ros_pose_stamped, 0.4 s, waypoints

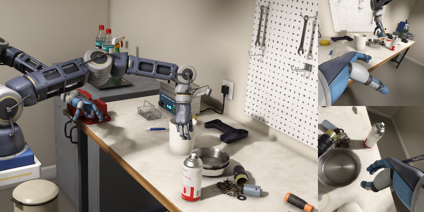R 851 -240 142, 35 7 -93, -75 -58 -33, 30, tips 12 18 104, 20 61 105, 5 61 105, -8 34 55. L 579 66 135, -29 -80 -53, -94 34 0, 81, tips 13 11 103, 20 -89 104, 5 -90 105, -8 -34 55. Camera -98 -1566 836, 49 80 -34, 86 -51 4
right_pose: {position: {x: 0.8515, y: -0.2401, z: 0.1421}, orientation: {x: -0.877, y: 0.445, z: -0.143, w: 0.113}}
right_gripper: {position: 0.0305}
right_thumb: {thumb_x: 0.0121, thumb_y: 0.0176, thumb_z: 0.1040}
right_index: {index_x: 0.0196, index_y: 0.0606, index_z: 0.1055}
right_middle: {middle_x: 0.0051, middle_y: 0.0608, middle_z: 0.1052}
right_ring: {ring_x: -0.0082, ring_y: 0.0338, ring_z: 0.0550}
left_pose: {position: {x: 0.5788, y: 0.0658, z: 0.1349}, orientation: {x: 0.501, y: -0.717, z: 0.278, w: 0.397}}
left_gripper: {position: 0.0806}
left_thumb: {thumb_x: 0.0130, thumb_y: 0.0106, thumb_z: 0.1032}
left_index: {index_x: 0.0200, index_y: -0.0890, index_z: 0.1043}
left_middle: {middle_x: 0.0049, middle_y: -0.0896, middle_z: 0.1053}
left_ring: {ring_x: -0.0080, ring_y: -0.0341, ring_z: 0.0551}

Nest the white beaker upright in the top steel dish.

right_pose: {position: {x: 0.8640, y: -0.1823, z: 0.1706}, orientation: {x: -0.964, y: 0.234, z: -0.121, w: 0.024}}
right_gripper: {position: 0.0304}
right_thumb: {thumb_x: 0.0121, thumb_y: 0.0178, thumb_z: 0.1040}
right_index: {index_x: 0.0195, index_y: 0.0606, index_z: 0.1056}
right_middle: {middle_x: 0.0052, middle_y: 0.0606, middle_z: 0.1052}
right_ring: {ring_x: -0.0082, ring_y: 0.0339, ring_z: 0.0544}
left_pose: {position: {x: 0.5788, y: 0.0659, z: 0.1349}, orientation: {x: 0.501, y: -0.717, z: 0.277, w: 0.397}}
left_thumb: {thumb_x: 0.0131, thumb_y: 0.0106, thumb_z: 0.1027}
left_index: {index_x: 0.0199, index_y: -0.0899, index_z: 0.1043}
left_ring: {ring_x: -0.0080, ring_y: -0.0339, ring_z: 0.0548}
